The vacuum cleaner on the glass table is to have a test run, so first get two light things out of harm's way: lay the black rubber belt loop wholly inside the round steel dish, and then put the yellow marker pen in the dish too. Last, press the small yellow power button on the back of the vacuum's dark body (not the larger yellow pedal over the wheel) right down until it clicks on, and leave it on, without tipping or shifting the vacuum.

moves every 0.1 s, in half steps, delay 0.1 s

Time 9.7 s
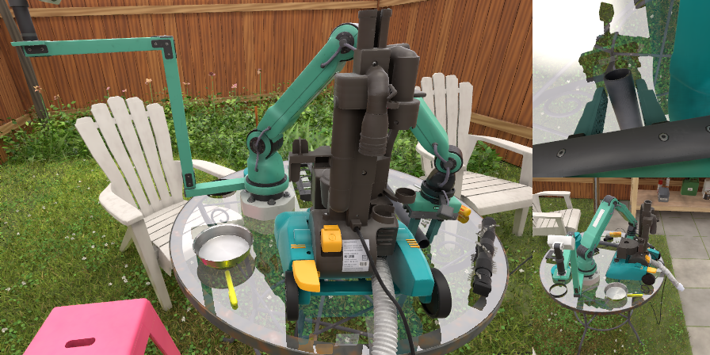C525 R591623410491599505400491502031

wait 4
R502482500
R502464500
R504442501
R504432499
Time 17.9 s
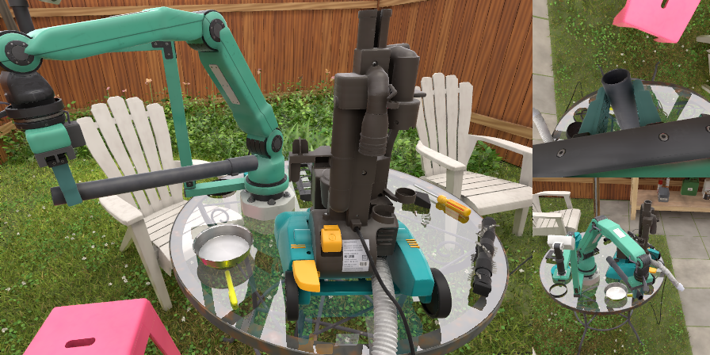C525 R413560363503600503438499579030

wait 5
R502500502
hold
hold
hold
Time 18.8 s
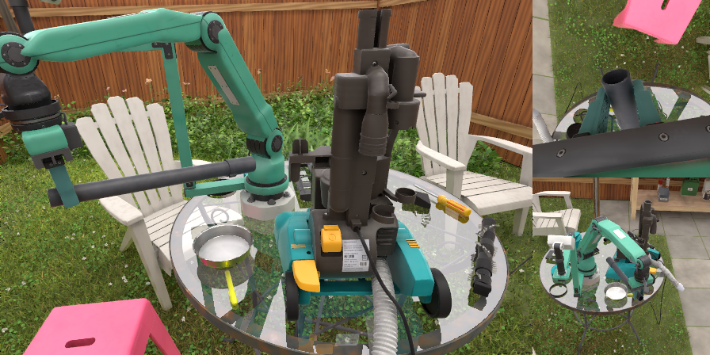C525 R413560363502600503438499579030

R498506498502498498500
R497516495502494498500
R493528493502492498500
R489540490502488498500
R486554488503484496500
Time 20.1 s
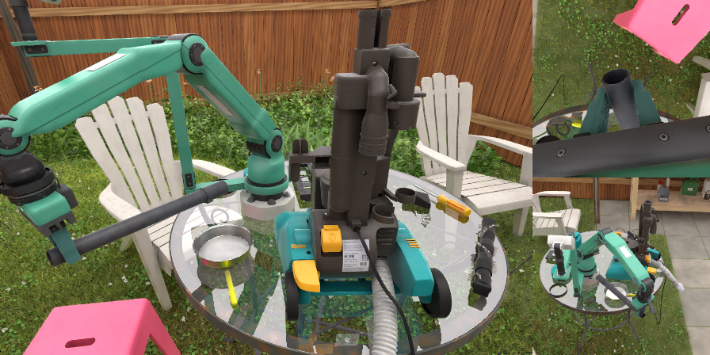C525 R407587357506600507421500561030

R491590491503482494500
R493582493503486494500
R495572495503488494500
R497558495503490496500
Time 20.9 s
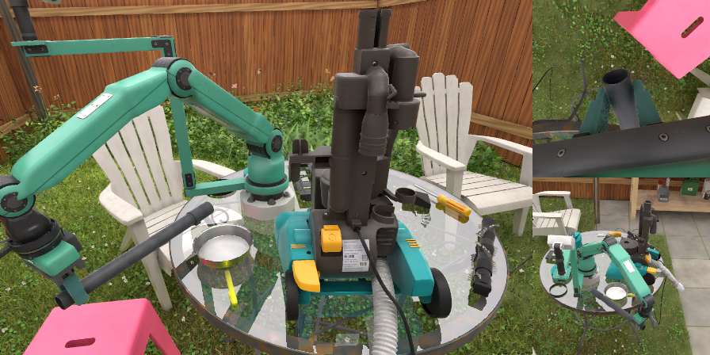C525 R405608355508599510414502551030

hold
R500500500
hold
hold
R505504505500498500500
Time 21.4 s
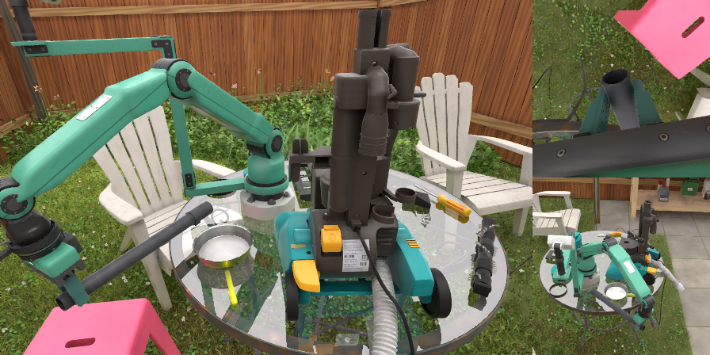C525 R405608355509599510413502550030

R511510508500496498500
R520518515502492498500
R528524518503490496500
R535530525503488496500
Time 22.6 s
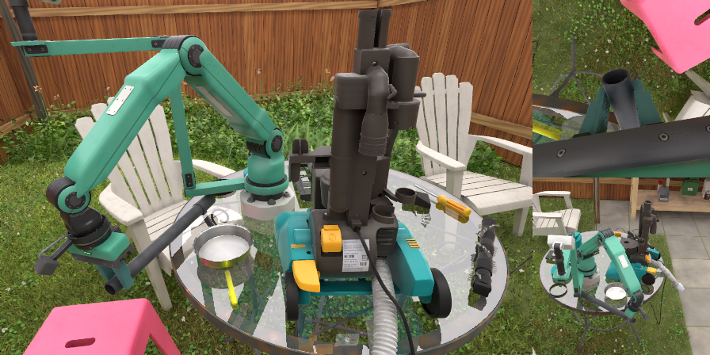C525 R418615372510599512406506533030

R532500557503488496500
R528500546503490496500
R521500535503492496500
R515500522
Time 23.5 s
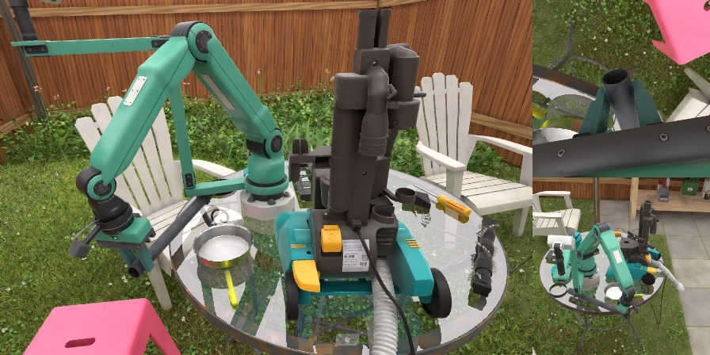C525 R424615383512598513404508526030

R508500517500498500500
R514498530
R517498539500496498500
R520498543
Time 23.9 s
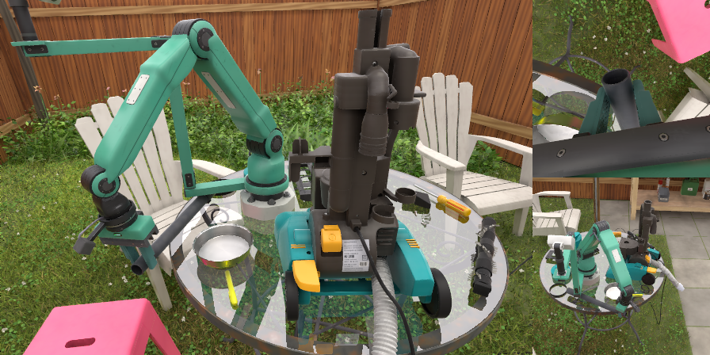C525 R425615385512598513403508525030

R521500548502496498500
R523500550500496498500
R523500550500496498500
R525498550
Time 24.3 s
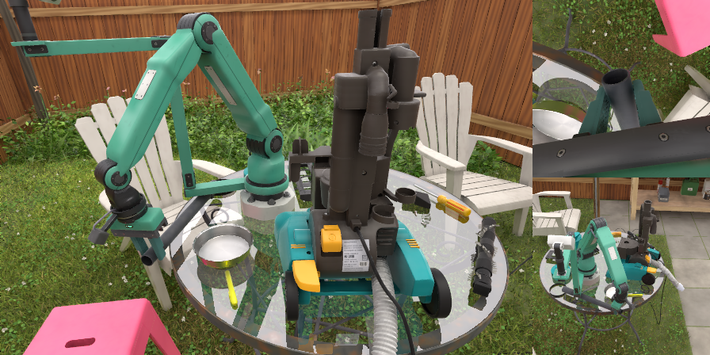C525 R428615393512598513403509523030

R525498550502496498500
R525498550503496496500
R523498550
R523498550500496498500
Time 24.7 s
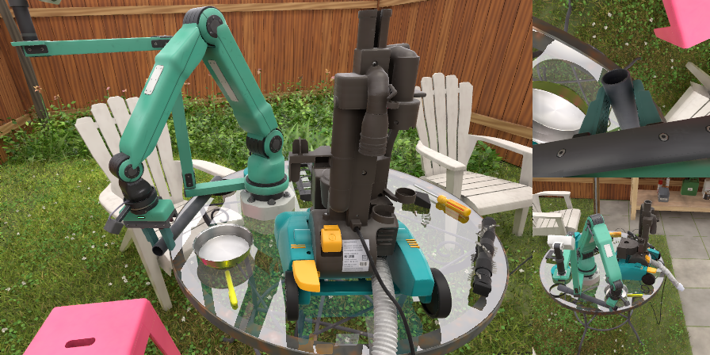C525 R432615400513598513403510521030

R521496548498496500500
R521492539497496504500
R514490528495498505500
R510488518495500507500
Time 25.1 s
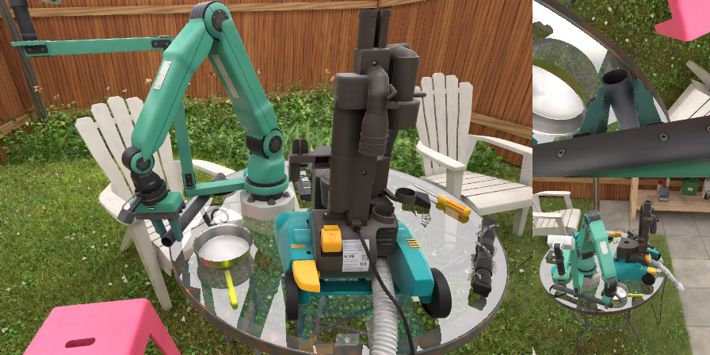C525 R435614409512599511402510519030

R507486509495500507500
R504486503495500507500
R502488500495500505500
hold
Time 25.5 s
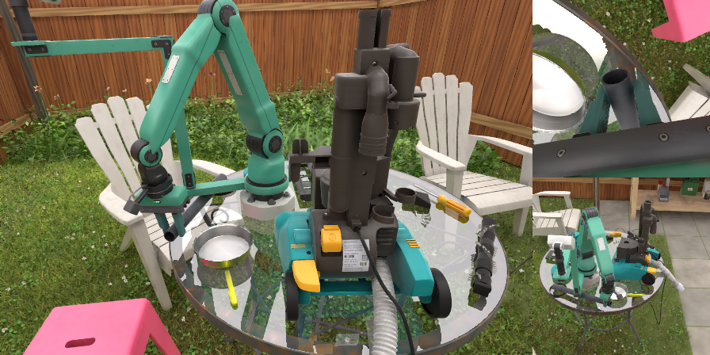C525 R436612410508599507402507518030

R502496500500500502500
hold
hold
hold
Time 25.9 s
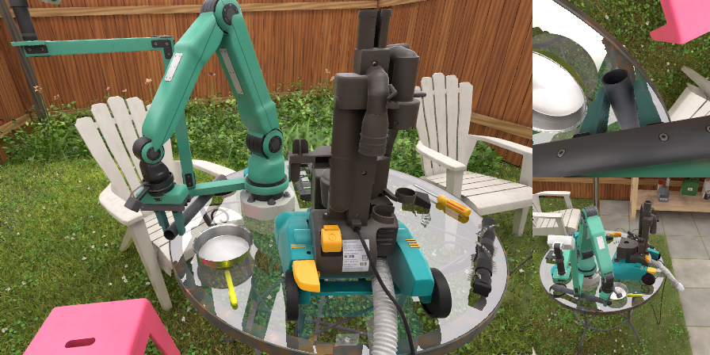C525 R436612411507600506402506518030

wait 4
R503498496
hold
hold
hold
R500500500
hold
R501500496
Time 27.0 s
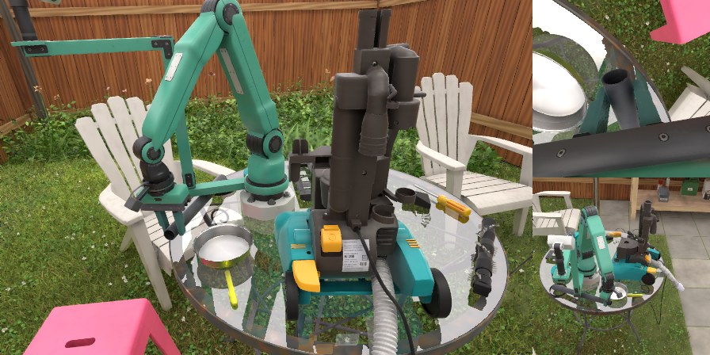C525 R436612410507600506402506518030

R500498488500500502500
R499496480500502502500
R498496475499502504500
R496494473
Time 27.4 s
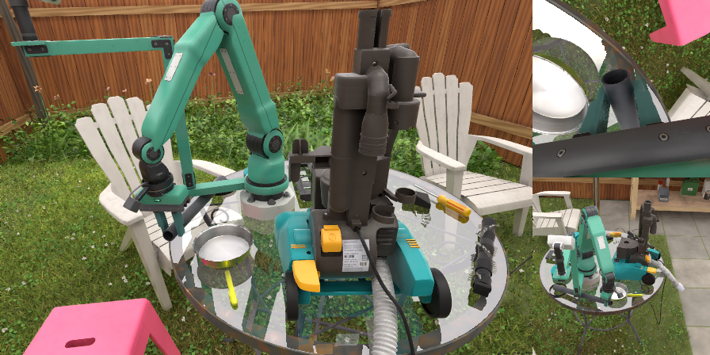C525 R435611409506600506402505518030

R494492473497502504500
R494492473
R494492473497502504500
R494492473
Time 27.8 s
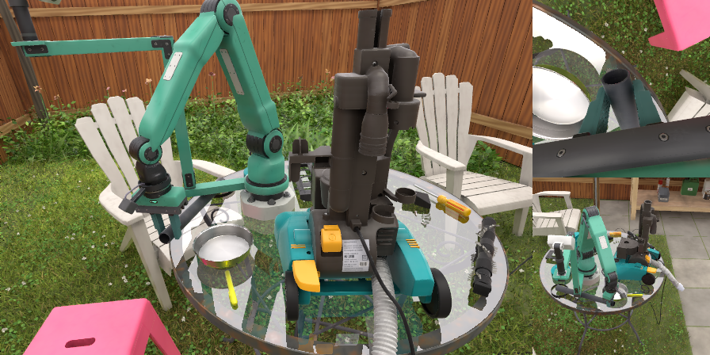C525 R435610404505600505402504519030

R494492473498502502500
R494492473498502502500
R496492475498502502500
R495492479500502502500
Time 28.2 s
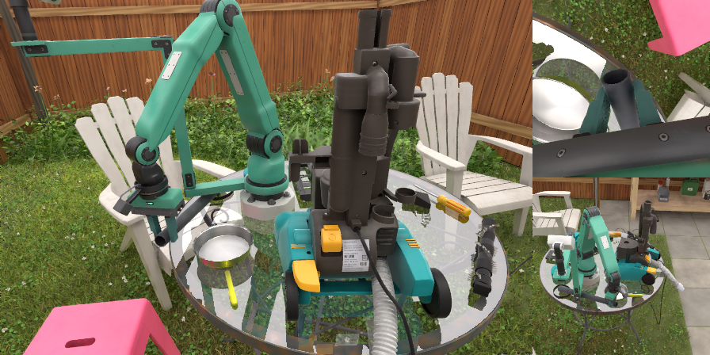C525 R434609401503600503402503520030

hold
hold
R500500498
R500500498
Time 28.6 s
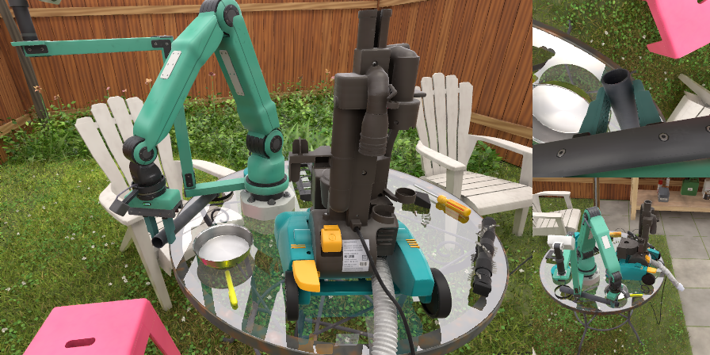C525 R433608398503600503402502521030

hold
hold
R499496492
R496492483500502502500
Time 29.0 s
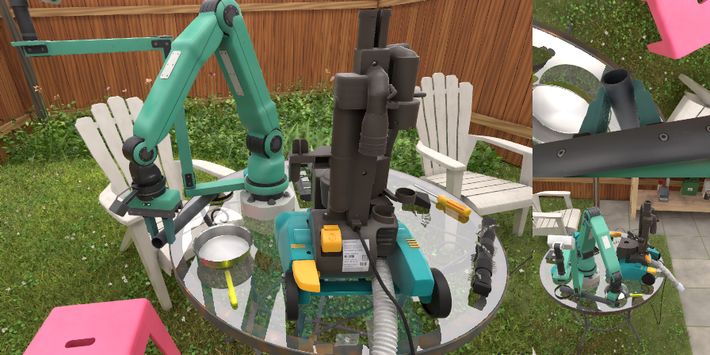C525 R433609398503600503402502521030

R494486471497504504500
R491480462495504505500
R491476454495504505500
R491474450493506505500
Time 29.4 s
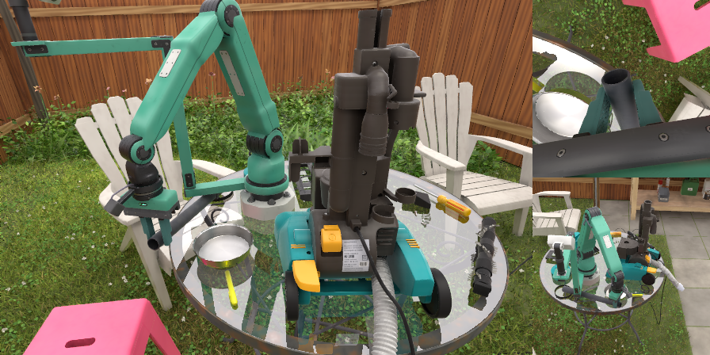C525 R432607394501600501403501523030

R489470448493506507500
R489470450491508507500
R487468450491508507500
R487470452491510505500
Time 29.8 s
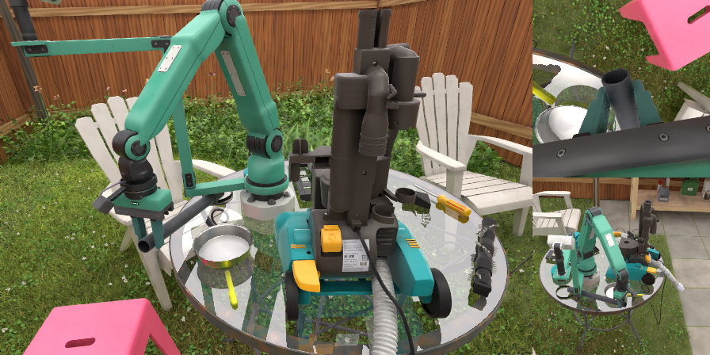C525 R430602386498600497403498526030

R484472455491510505500
R484476457493510505500
R482478459493512503500
R479480463493512503500
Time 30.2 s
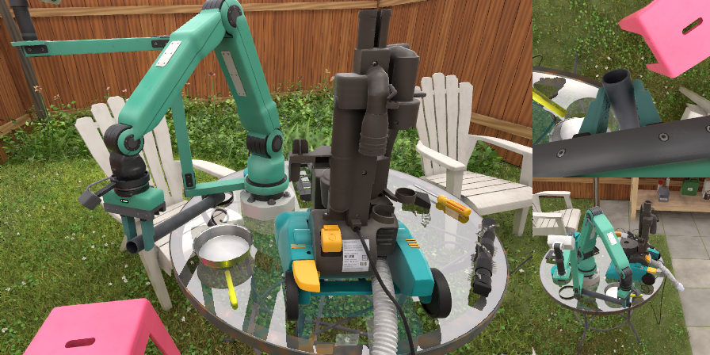C525 R428598379495600493405497531030

R476484468496514501500
R473490474498512502500
R471494478498512500500
R470498482500514498500
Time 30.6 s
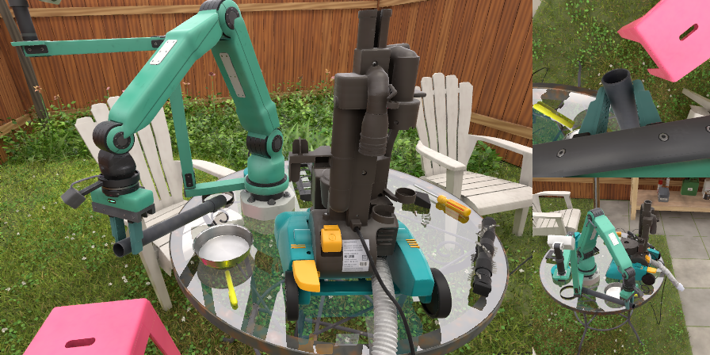C525 R424596374493599491407497538030

R468498481500514498500
R470498484500514498500
R470498484500512500500
R470496485500514500500
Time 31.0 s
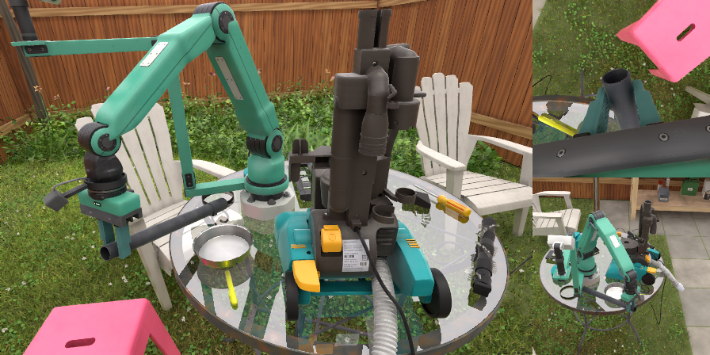C525 R420595371493599491410497544030

R472496486500512500500
R473498488500512500500
R479498489500510500500
R483498491500508500500
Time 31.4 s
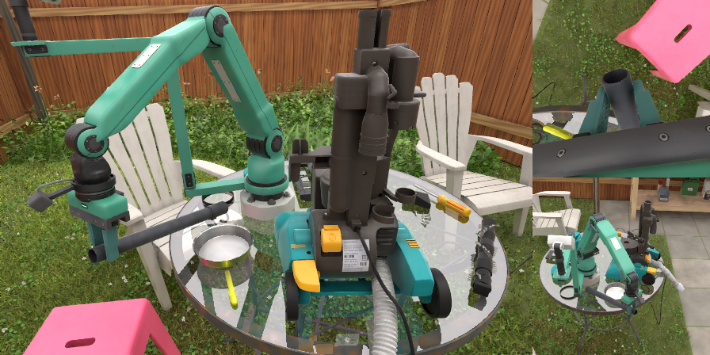C525 R415595369492599491414498550030

hold
hold
R498500500
hold
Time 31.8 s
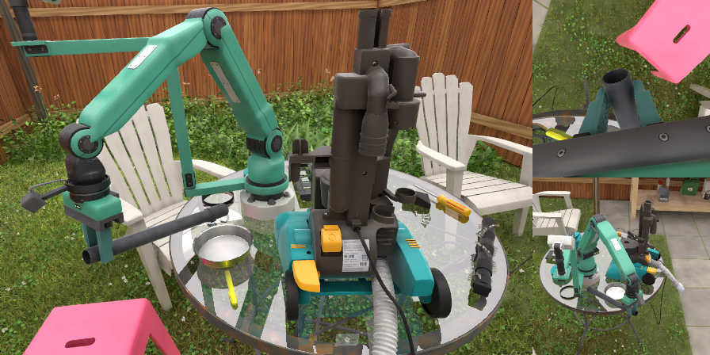C525 R414595368492599491415498553030

R500500500502502498500
hold
hold
hold
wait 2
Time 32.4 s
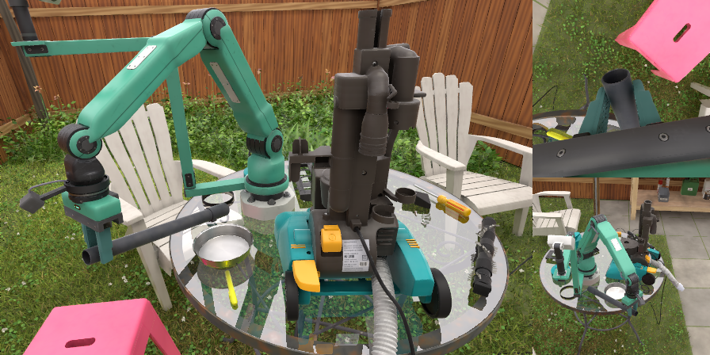C525 R414595368493599491415498553030

R498500502
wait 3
R500504500502498498500
R502508498504496499500
R503516494507494497500
R505524493507492495500
R505532491509492491500
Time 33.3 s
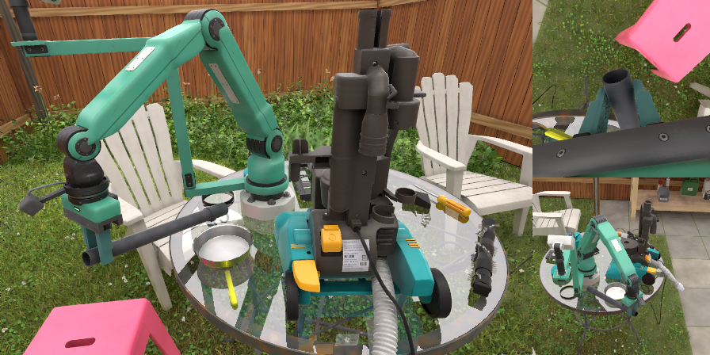C525 R414596368493599492415498552030

R508536489511490492500
R508540489514488490500
R510540489514488490500
R511542492514488490500
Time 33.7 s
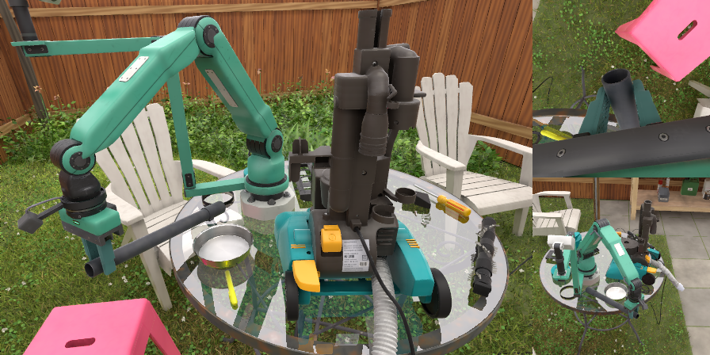C525 R415601366498600497412499547030

R513540494512488490500
R516538498511486492500
R522534501509486491500
R529530508509484491500
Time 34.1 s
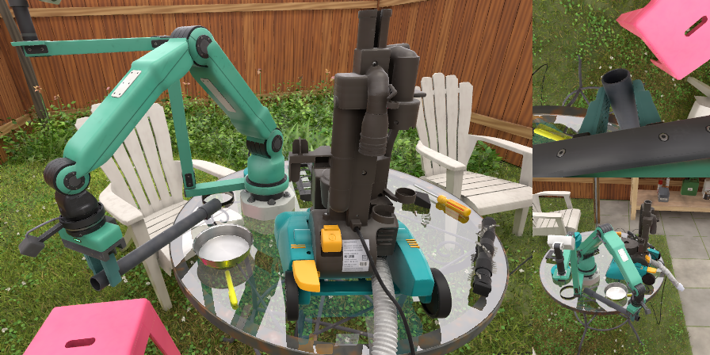C525 R416607365503600504409501542030

R537526511507484493500
R540524516507482493500
R542522520507482495500
R541516534505484495500
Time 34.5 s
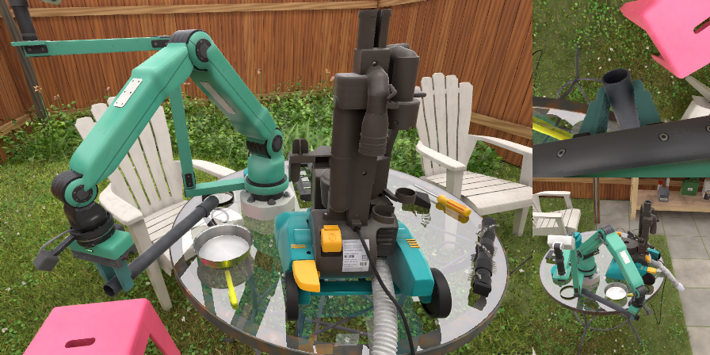C525 R421612366506599508406503534030

R541512550505486495500
R539506564503488496500
R538504574503490496500
R537502578501490496500
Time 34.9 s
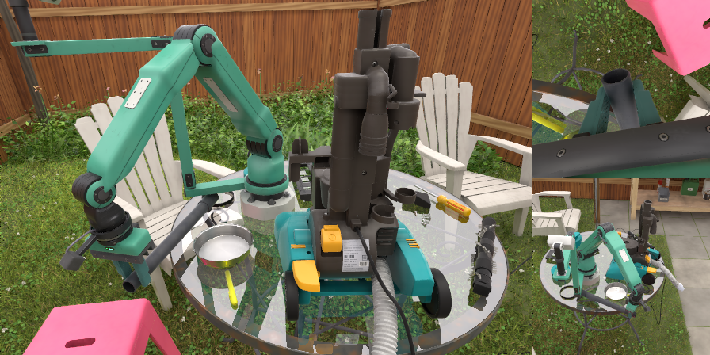C525 R427614373508599510403505525030

R537500580501490496500
R535496578498492498500
R532494571498494502500
R523490552493496503500
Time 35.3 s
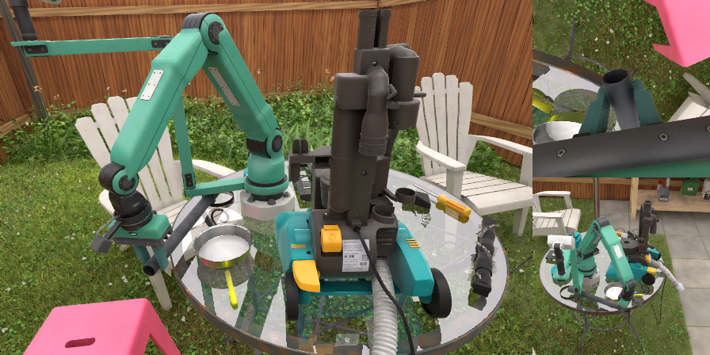C525 R433614385508599510402506520030

R514486530493498505500
R506486513493500505500
R503488505495500505500
hold
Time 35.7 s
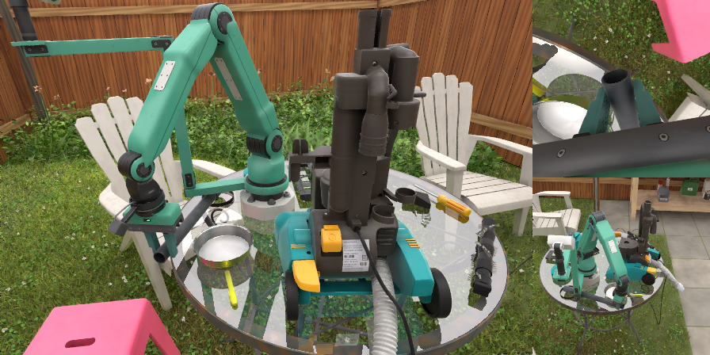C525 R436613392505600507402504518030

R502494500498500502500
hold
R500498500
hold
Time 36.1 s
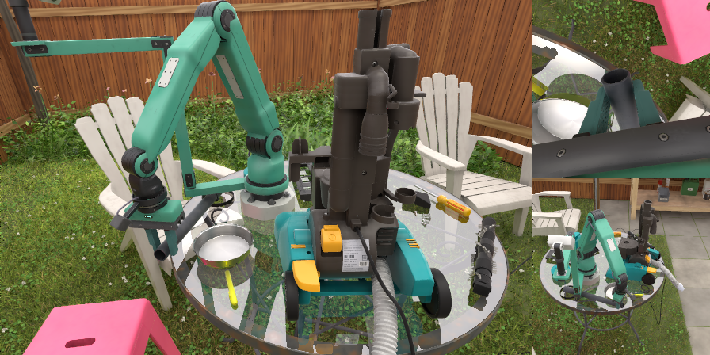C525 R436612392504600504402503518030

hold
R501498492500500500500
R500498484
R500498476500502502500
R498498471
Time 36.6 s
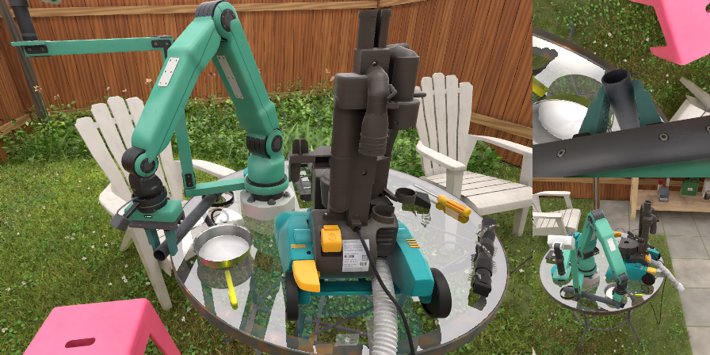C525 R436612391503600504402503518030

R498498471
R496498469500502500500
R496500471
R496500471500502500500
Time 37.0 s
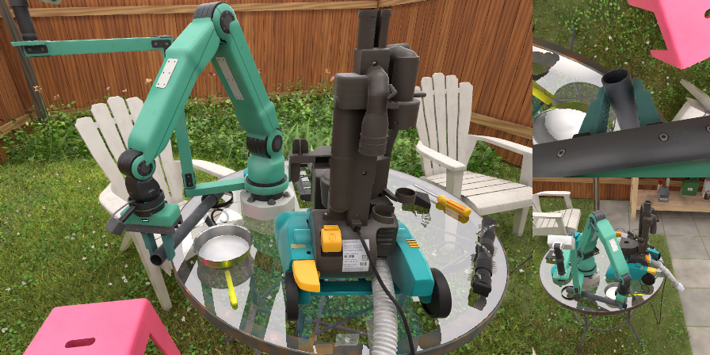C525 R435611387503600504402502519030

R496500471500502500500
R496498471
R494498469500504502500
R494498469
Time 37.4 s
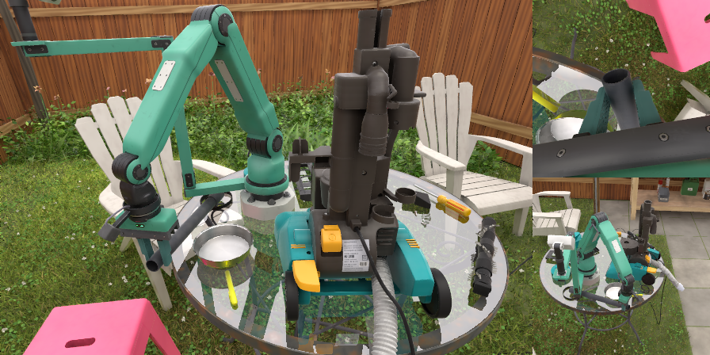C525 R435611382503600504402502520030

R494498469
R496500471500502500500
R496498471
R496500471500502500500
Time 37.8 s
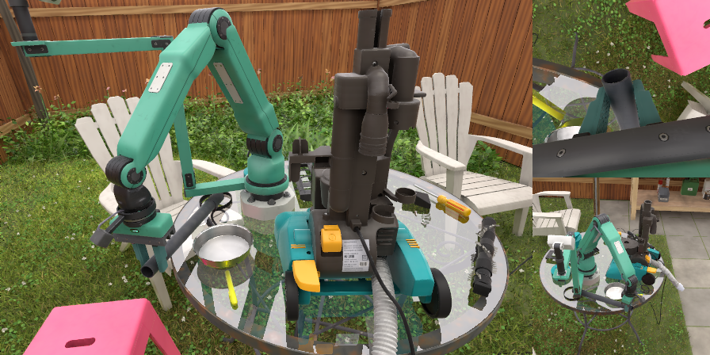C525 R434611377502600503402502522030

R496498471
R496500475500504500500
R497498481
hold
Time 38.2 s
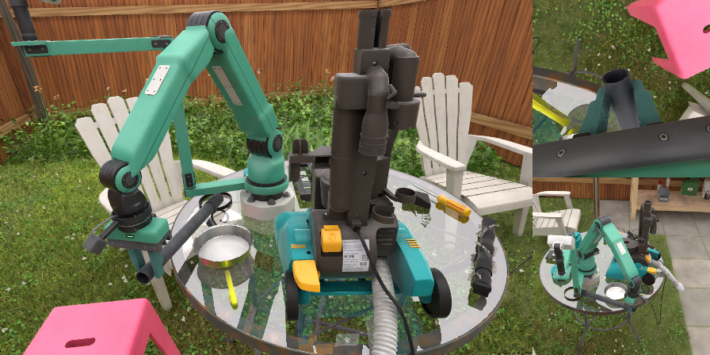C525 R433611373502600503403501523030

hold
hold
hold
hold
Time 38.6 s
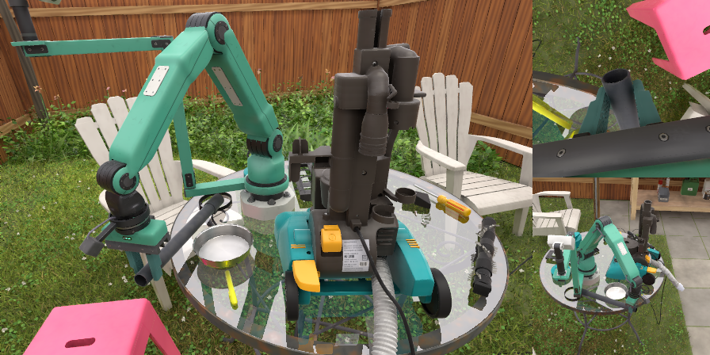C525 R433611372502600503403501524030

R500494502498500502500
R498486502495500503500
R497474506493502505500
R495464507489502506500
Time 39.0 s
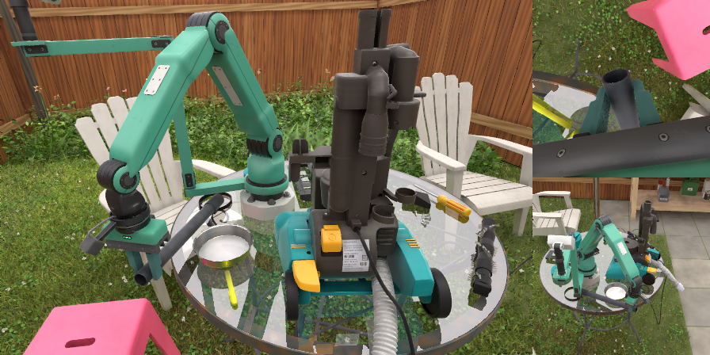C525 R433610372502600503403501524030

R495454509487502508500
R494448511486502510500
R494444513484504510500
R496442516484504510500
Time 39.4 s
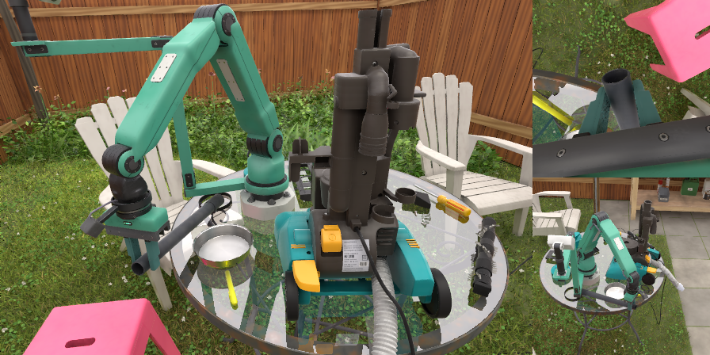C525 R432604373497600496403498525030

R495442518486504510500
R495442520486504510500
R495444520486504510500
R495446521486504510500
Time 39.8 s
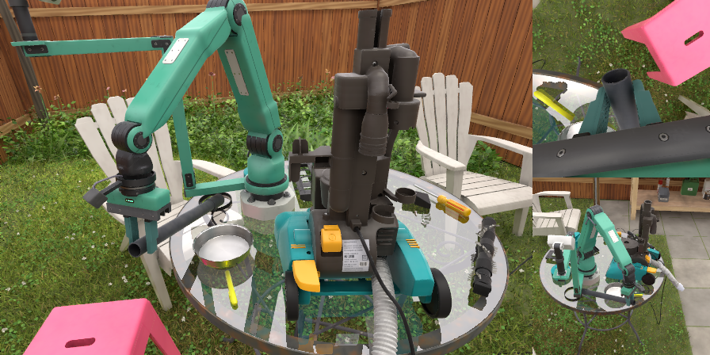C525 R432595375491599488404495527030

R495450523486504510500
R495450523486504512500
R495452523486504512500
R497452524486506510500
